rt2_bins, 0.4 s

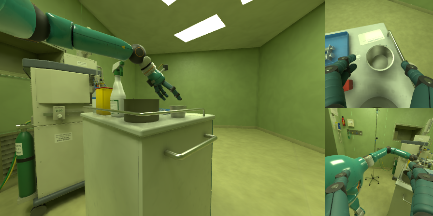R 366 -50 1258, -52 85 -7, 84 52 14, 126, tips 0 -75 146, 12 74 147, -12 74 147. L 606 442 1020, 70 -16 -70, -28 -96 -7, 101, tips 0 59 145, 12 -58 147, -12 -59 147. Camera 163 64 999, 71 70 -5, 70 -71 0

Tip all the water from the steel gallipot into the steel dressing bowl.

0 128 128 128 128 128 128 0 128 128 128 128 128 128 128 128 128 101 134 177 128 128 128 50 128 128 128 128 128 128 128 128 128
